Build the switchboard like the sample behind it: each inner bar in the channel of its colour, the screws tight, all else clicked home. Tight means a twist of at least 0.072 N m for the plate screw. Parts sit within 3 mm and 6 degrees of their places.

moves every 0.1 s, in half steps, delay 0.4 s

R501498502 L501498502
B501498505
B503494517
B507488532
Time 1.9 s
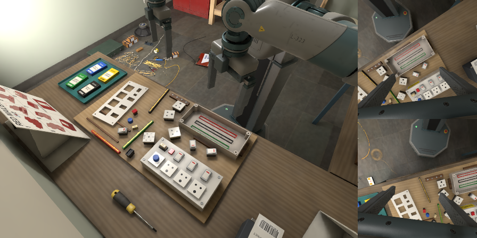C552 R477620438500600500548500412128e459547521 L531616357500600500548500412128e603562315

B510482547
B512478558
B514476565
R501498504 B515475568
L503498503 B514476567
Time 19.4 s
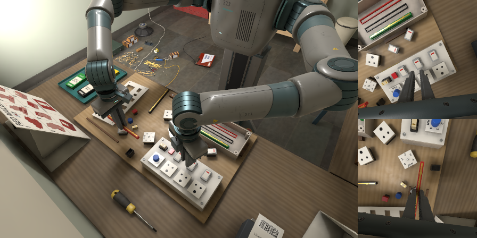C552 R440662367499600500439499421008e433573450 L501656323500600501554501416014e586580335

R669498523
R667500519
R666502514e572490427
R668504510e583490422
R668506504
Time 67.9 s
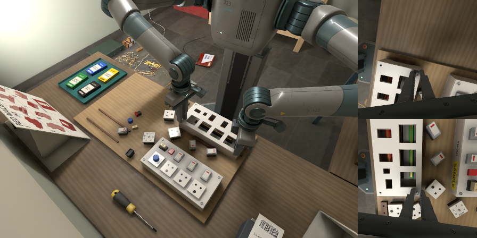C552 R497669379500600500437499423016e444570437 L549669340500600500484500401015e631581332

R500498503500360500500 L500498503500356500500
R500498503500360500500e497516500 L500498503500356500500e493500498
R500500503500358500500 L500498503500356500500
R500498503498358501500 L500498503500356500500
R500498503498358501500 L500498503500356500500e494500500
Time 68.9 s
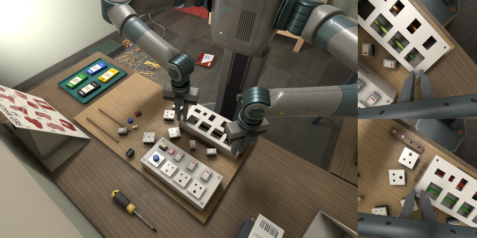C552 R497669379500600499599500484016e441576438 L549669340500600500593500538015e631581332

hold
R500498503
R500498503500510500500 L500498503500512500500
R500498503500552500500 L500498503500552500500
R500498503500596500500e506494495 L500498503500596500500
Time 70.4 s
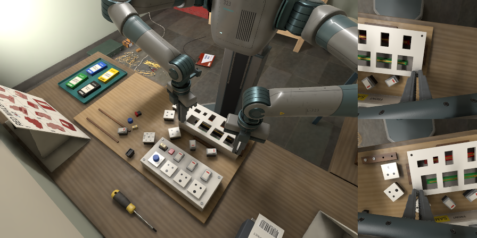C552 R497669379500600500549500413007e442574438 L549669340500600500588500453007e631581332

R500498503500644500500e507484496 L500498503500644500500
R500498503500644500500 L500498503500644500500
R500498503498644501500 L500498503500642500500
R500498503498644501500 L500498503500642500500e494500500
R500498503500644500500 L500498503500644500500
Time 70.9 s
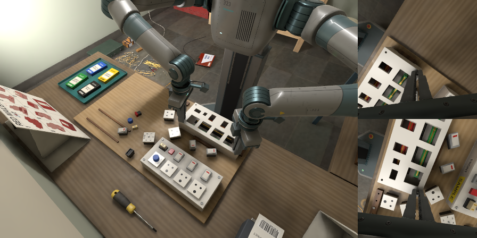C552 R497669379500600500449500414007e443571437 L549669340500600500501500400007e631581332

R500498503500642500500e512480495 L500498503500644500500
R500498503500642500500 L500498503500644500500
R500498503500644500500 L500498503500644500500e494498500
R500498503500644500500 L500498503500644500500
R500498503498644501500 L500498503500644500500
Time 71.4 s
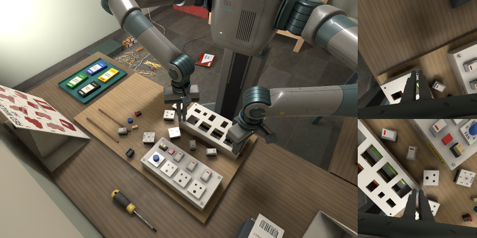C552 R497669379500600500400500503007e445568437 L549669340500600500413500450007e631581332

R500498503498644501500 L500498503500642500500
R500498503500644500500e518472493 L500498503500642500500e496502501
R500498503500638500500 L500498503500638500500
R500498503500600500500 L500498503500602500500
R500498503500556500500 L500498503500556500500
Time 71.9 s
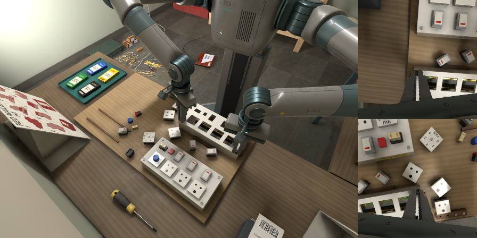C552 R498669379500600500454500589007e448562436 L549669340500600500414500551007e631581332

hold
hold
hold
hold
R500498503500500500510 L500498503500500500510
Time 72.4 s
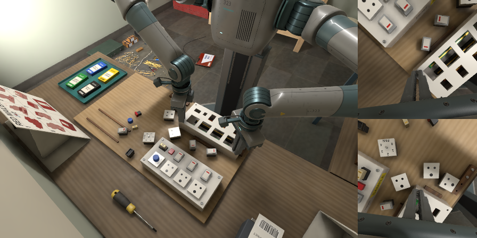C552 R498669379500600500527500596007e451557435 L549669340500600500472500596007e631582332

R500498503500500500508 L500498503500500500509
hold
hold
R500498503500478500500 L500498503500478500500
R500498503500434500500 L500498503500434500500e494498500
R500498503500392500500 L500498503500392500500
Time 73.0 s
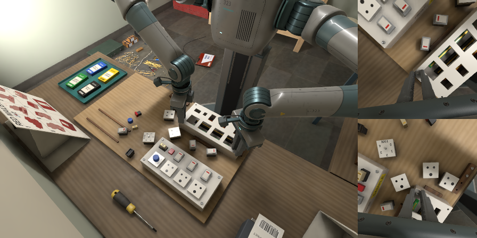C552 R498669379500600500529500596016e451557435 L549669340500600500473500596016e631582332

R500500503500368500500 L500498503500368500500
R498500504500360500500 L500498503500360500500e497498500
R497498503499358498500 L500498503499358498500
R500498503500356500500e487526503 L500496503499358498500
R500498503500356500500 L500496503500356500500
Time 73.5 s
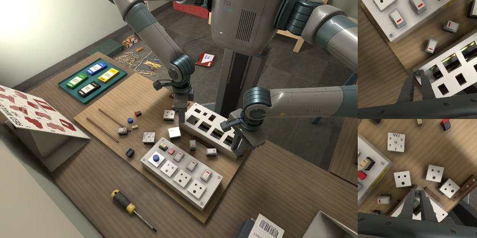C552 R498669379500600500498500600015e450559435 L549669340500600501445499584016e631582332

R500498503498356501500 L500498503500356500500e494498500
R500498503500356500500 L500498503500356500500
R500498503500356500500e490520504 L500498503500358500500
R500500503500356500500 L500498503500358500500
R500500503500358500500 L500498503500356500500
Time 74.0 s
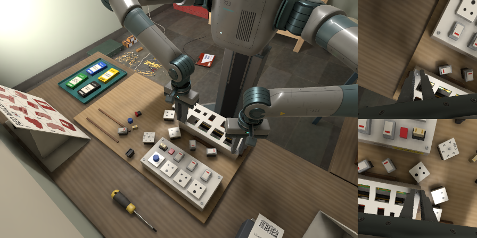C552 R497669379500600500412499548015e446565436 L549669340500600500400500495016e631582332

R501498502500358500500 L500498503500356500500e492498499
R500498503500356500500 L500498503502356499500
R500498503500356500500e493516504 L500498503502356499500
R500498503500356500500 L500498503500356500500
R500498503500356500500 L500498503499358498500e496502498
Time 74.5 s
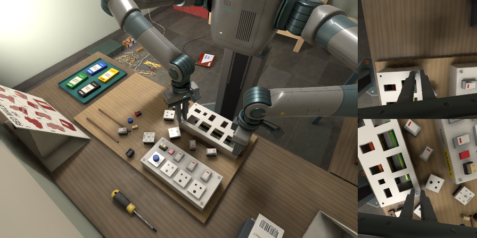C552 R497669379499600500415500447015e444569437 L549669340499600500455500410016e632582332

R500498503500356500500 L500496503500358500500
R500498503500356500500 L500496503500356500500e492496499
R500500503500358500500 L500498503500356500500
R500498503500358500500e499514498 L500498503500356500500
R500498503498356501500 L500498503500356500500
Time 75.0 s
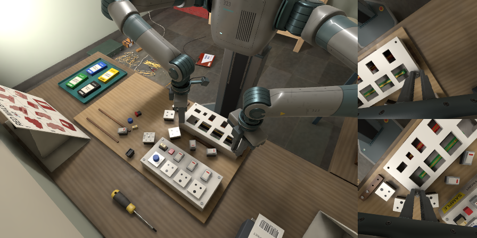C552 R498669379500600500505500400015e443573438 L549669340500600500556500417016e631582332

R500498503498356501500 L500498503500356500500e492500499
R500498503501356502500 L500498503500356500500
R500498503501370502500 L500498503500372500500
R500498503500412500500 L500498503500414500500
R500498503500456500484 L500498503500456500484
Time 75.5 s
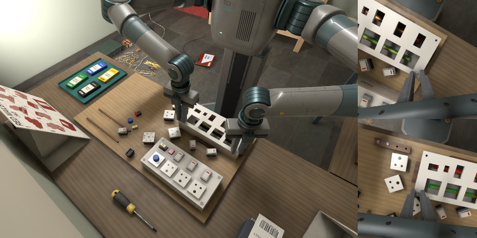C552 R497669379500600500589499455015e441576438 L549669340500600500600500509016e631581332

hold
hold
hold
R500498503498514501500e503496497 L500496503500516500500
R500498503498558501500 L500496503500558500500e494496500
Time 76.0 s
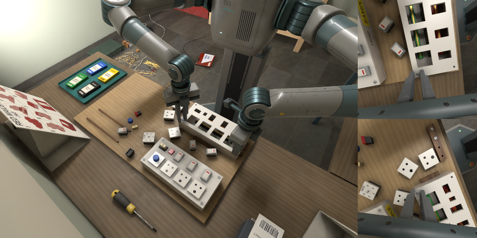C552 R497669379500600500594500533015e441578438 L549669340500600500564500577014e631582332

R500498503500600500500 L500496503500600500500
R500498503500628500500e506492495 L500498503500628500500
R500498503500638500500 L500498503500638500500
R500498503500642500500 L500498503500642500500e494500500
R500498503500644500500e504488499 L500498503500644500500
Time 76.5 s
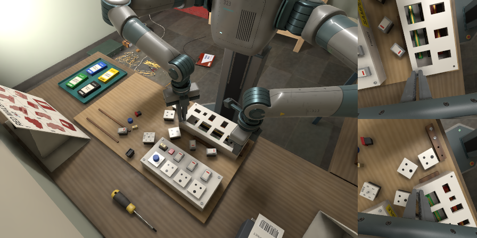C552 R497669379500600500597500524007e441577438 L549669340500600500570500571007e631581332

R500498503500644500500 L500498503500644500500
R500498503500644500500 L500498503500644500500
R500498503500644500500 L500498503500644500500e499502498
R500498503498644501500 L500496503500644500500
R500498503498644501500 L500498503500642500500
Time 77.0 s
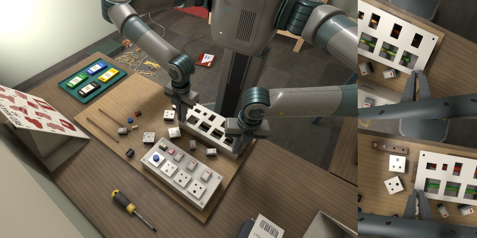C552 R497669379500600500573500432007e442575438 L549669340500600500598500480007e631581332

R500498503500644500500e507486496 L500498503500642500500e497500500
R500498503499644498500 L500498503500644500500
R500498503499644498500 L500496503500644500500
R500498503498642501500 L500496503500644500500e497500500
R500498503500642500500 L500498503500644500500
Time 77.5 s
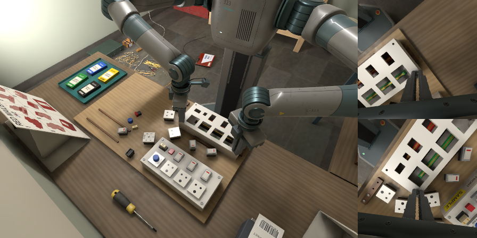C552 R497669379500600500476500403007e443572437 L549669340500600500530500405007e631582332

R500498503500644500500e512480495 L500498503500644500500
R500498503500644500500 L500498503500644500500e494500500
R500498503500644500500 L500498503500644500500
R500498503498644501500 L500498503500644500500
R500498503500644500500 L500498503500642500500e499504498
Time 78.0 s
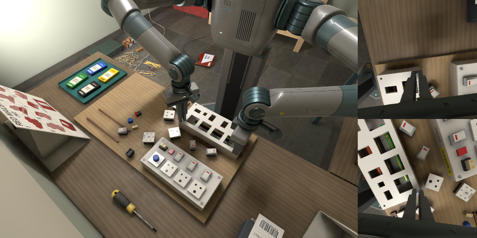C552 R497669379500600500404500473007e444569437 L549669340500600500432500427007e631582332

R500498503500642500500 L500498503500642500500
R500498503500642500500 L500498503500644500500e494498500
R500498503500644500500 L500498503500644500500
R500498503500636500500e519474494 L500498503500636500500
R500498503500596500500 L500498503500596500500
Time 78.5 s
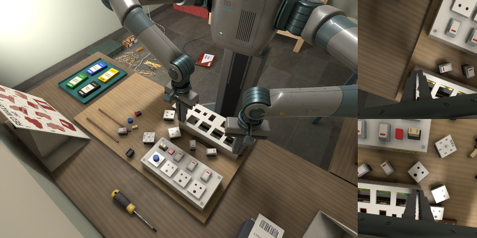C552 R497669379500600500430500571007e447564436 L549669340500600500403500524007e631582332

R500498503500552500500 L500498503500552500500
hold
hold
hold
hold
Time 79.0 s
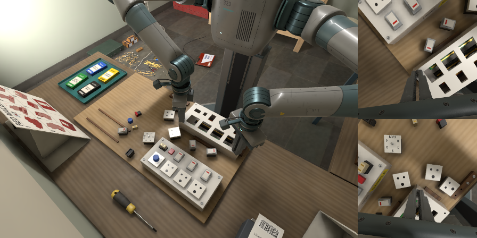C552 R497669379500600500520500598007e450558435 L549669340500600500465500594007e631582332

R500498503500500500510 L500498503500500500510
R500498503500500500509 L500498503500500500509
hold
hold
R500498503498474501500 L500498503500474500500
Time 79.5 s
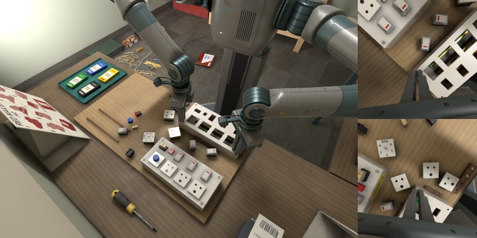C552 R497669379500600500528500596007e451557435 L549669340500600500473500596009e631582332

R500498503498428501500 L500498503500430500500e494498500
R500500503500388500500 L500498503500390500500
R500500503500366500500 L500498503500368500500
R498498501500360500500 L500498503500360500500e494500500
R500498503500358500500 L500498503500356500500
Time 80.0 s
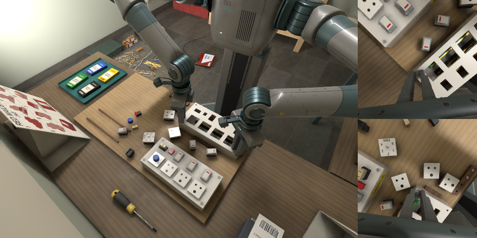C552 R498669379500600500520500598016e451558435 L549669340500600500466500594016e631582332

R500498503500358500500e489526502 L500498503500356500500
R500498503500356500500 L500498503500356500500
R500498503500356500500 L500498503500356500500e492500499
R500500503500356500500 L500498503500356500500
R500498503500356500500 L500498503500356500500
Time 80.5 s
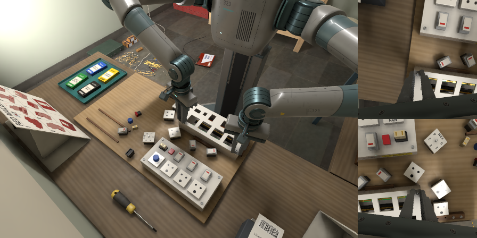C552 R498669379500600500430500572016e447564436 L549669340500600500403500525016e631582332

R498500504500358500500e491522502 L500498503500356500500e496500498
R500498503500358500500 L500498503500358500500
R500498503500356500500 L500498503500358500500
R500498503500356500500e494518502 L500498503502356499500e493498498
R500498503500356500500 L500498503502356499500
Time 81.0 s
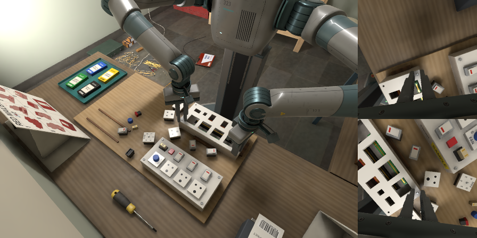C552 R497669379500600500404500474016e445568437 L549669340499600500431500427016e631582332

R500498503500356500500 L500498503500356500500
R500498503500358500500e494518502 L500498503500356500500e493500498
R500498503500358500500 L500498503500356500500
R500498503500356500500 L501496504500356500500
R500500503500356500500e497514500 L500498503500358500500e494500500
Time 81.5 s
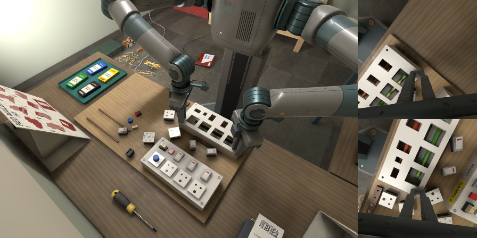C552 R497669379500600500476500403016e443572437 L549669339500600500530500404016e631581332

R500498503500356500500 L500498503500358500500
R500498503500356500500 L500498503500358500500
R500498503500356500500 L500498503500356500500e492500499
R500498503500358500500 L500498503500356500500
R500498503498374501500e502510496 L500496503500374500500
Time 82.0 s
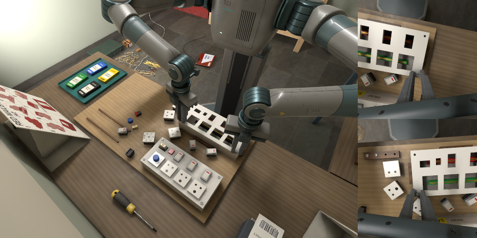C552 R497669379500600500573500431016e442575438 L549669340500600500598500479016e631581332

R500498503498418501500 L500498503500418500500
R500498503498460501484 L500498503500460500484
hold
hold
hold
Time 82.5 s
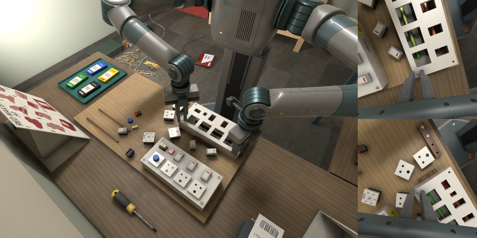C552 R497669379500600500597500524016e441578438 L549669340500600500570500571016e631581332

R500498503500518500500 L500498503500518500500
R500498503500562500500 L500498503500562500500
R500498503500604500500e505494496 L500498503500604500500e493500501
R500498503500630500500 L500498503500630500500
R500498503500640500500 L500498503500640500500
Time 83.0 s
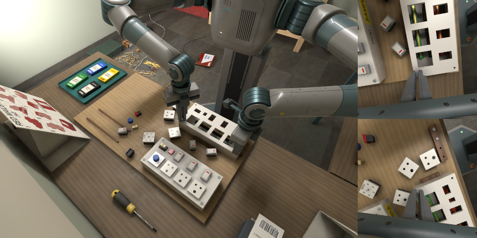C552 R497669379500600500594500534007e441578438 L549669340500600500563500578007e631581332

R500498503499642498500e505492496 L500498503500642500500e497502500
R500498503499642498500 L500498503500642500500
R500498503499644498500 L500498503500642500500
R500498503499644498500e505490496 L500498503500644500500e496500501
R500498503499644498500 L500498503500644500500
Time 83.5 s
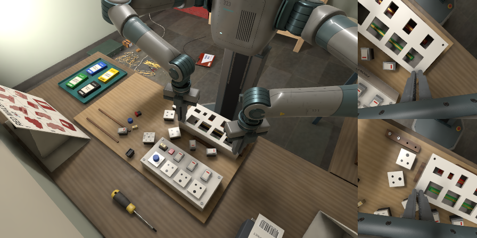C552 R497669379500600500590500456007e442576438 L549669339500600500600500509007e631581332

R500498503499644498500 L500498503500644500500
R500498503499644498500e506488498 L500498503500644500500e496500498
R500498503500644500500 L500498503500644500500
R500498503500642500500 L500498503500644500500
R500498503500642500500 L500498503500644500500e494502500
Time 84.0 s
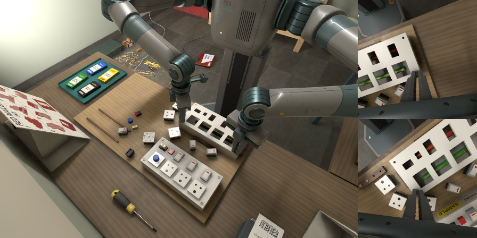C552 R497669379500600500506500400007e443573438 L549669340500600500557500418007e631581332

R500498503500644500500e507484496 L500498503500644500500
R500498503500644500500 L500498503500644500500
R500498503500644500500 L500498503500644500500
R500498503498644501500e510480496 L500498503500644500500
R500498503498644501500 L500498503500644500500e494502500
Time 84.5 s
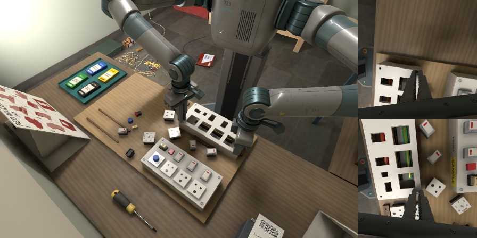C552 R497669379500600500422500437007e444570437 L549669340500600500466500406007e631582332

R500498503500642500500 L500498503500644500500
R500498503500642500500 L500498503500644500500
R500498503500644500500e513478494 L500498503500644500500e497500500
R500498503500644500500 L500498503500642500500
R500498503500644500500 L500498503500642500500
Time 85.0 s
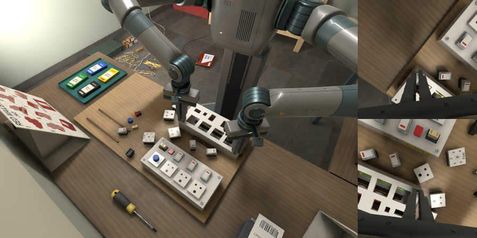C552 R497669379500600500412500547007e446566436 L549669340500600500400500495007e631582332

R500500503500632500500 L500498503500632500500e494502500
R500500503500592500500 L500498503500592500500
R500500503500548500500 L500498503500548500500
hold
hold
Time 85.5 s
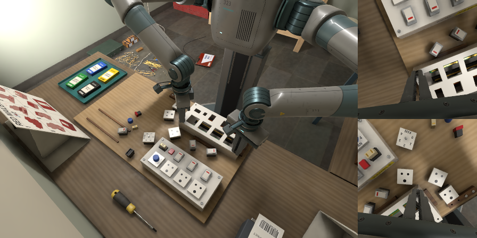C552 R497669379500600500498500600007e448561436 L549669340500600500446500584007e631582332

hold
R500500503500500500510 L500498503500500500510
R500500503500500500509 L500498503500500500508
hold
hold
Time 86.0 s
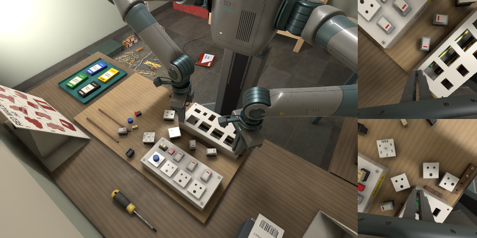C552 R497669379500600500528500596007e450559435 L549669340500600500474500596007e631582332

hold
R498498501500470500500 L500498503500470500500
R500498503500424500500e492516499 L500498503500426500500
R500498503500386500500 L500498503500386500500
R500498503500366500500 L500498503500368500500
R500500503498360501500 L500498503500360500500e494500500
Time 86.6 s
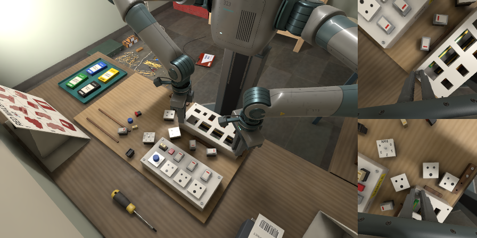C552 R498669379500600500528500596016e450559435 L549669340500600500474500596015e631582332

R500498503500358500500 L500498503500358500500
R500498503500358500500e489526502 L500498503500358500500
R500498503500358500500 L500498503500358500500
R500498503500358500500 L500498503500358500500e494498500
R500498503500358500500e491522502 L500498503500358500500
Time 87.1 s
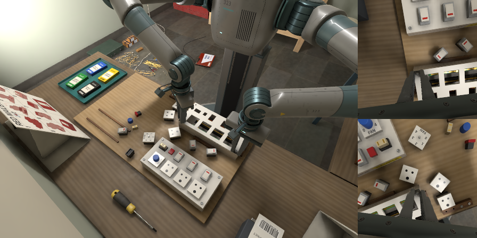C552 R497669379500600500454500589016e447563436 L549669340500600500415500553015e631582332

R500500503500358500500 L501498504500358500500
R500498503500358500500 L500498503500358500500
R500498503500358500500e493520501 L500498503502358499500e494500500
R500498503500356500500 L500498503502358499500
R500498503500356500500 L500498503500358500500
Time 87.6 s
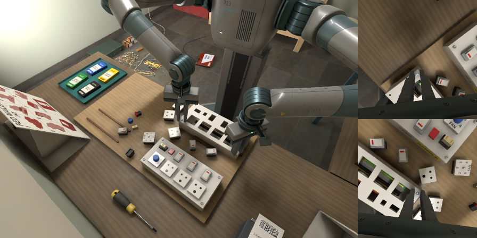C552 R497669379500600500400499505016e445568437 L549669339499600500412499452015e631581332

R500500503500358500500e494518502 L500498503499358498500e493500498
R500498503500358500500 L500498503500358500500
R500498503500358500500 L500498503500356500500
R500498503500358500500 L500498503500356500500e492500499
R500500503500358500500 L500498503500358500500
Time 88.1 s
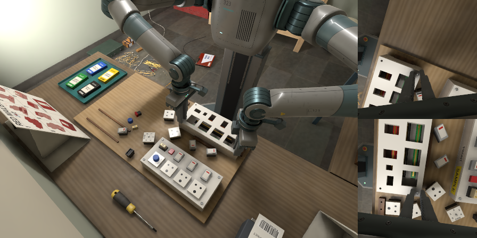C552 R498669379500600500447500415016e443572437 L549669340500600500497500400015e631581332

R500498503500358500500e499512498 L498498504500358500500
R500498503500358500500 L500498503500358500500
R500498503500358500500 L500498503500358500500e492498499
R500498503500358500500 L500498503500358500500
R500498503498356501500e500514497 L500496503500358500500
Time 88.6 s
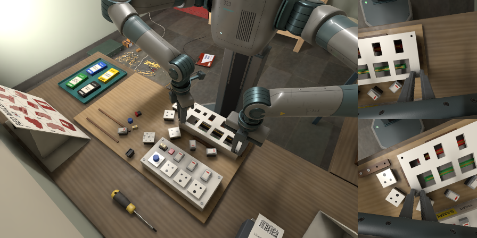C552 R498669379500600500547500412016e442575438 L549669340500600500586500448015e631581332

R500498503498358501500 L500498503500358500500
R500498503498386501500 L500498503500386500500
R500498503500432500484 L500498503500432500484
hold
hold
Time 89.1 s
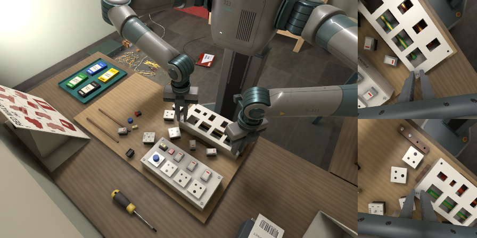C552 R497669379500600500600500497016e441577438 L549669340500600500587500549015e631581332

hold
hold
R500500503500530500500 L500498503500530500500e494496500
R500500503500576500500e506494495 L500498503500576500500
R500500503500616500500 L500498503500616500500
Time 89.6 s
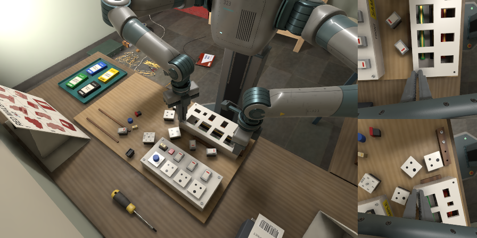C552 R498669379500600500589500546007e441579439 L549669340500600500553500585007e631582332

R500500503500636500500 L500498503500636500500
R500500503500642500500e505492496 L500498503500644500500e497500500
R500500503500644500500 L500498503500646500500
R500500503500646500500 L500498503500646500500
R500500503500646500500e505490496 L500498503500646500500e496500501
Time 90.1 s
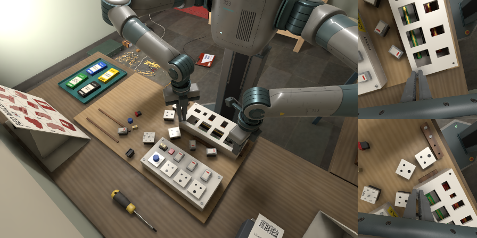C552 R498669379500600500599500513007e441577438 L549669340500600500579500562007e631581332

R500500503499646498500 L500498503500646500500
R500500503499646498500 L500498503500646500500
R500500503500646500500e506490498 L500498503500646500500e497502497
R500500503500646500500 L500498503500646500500
R500500503500646500500 L500498503500646500500
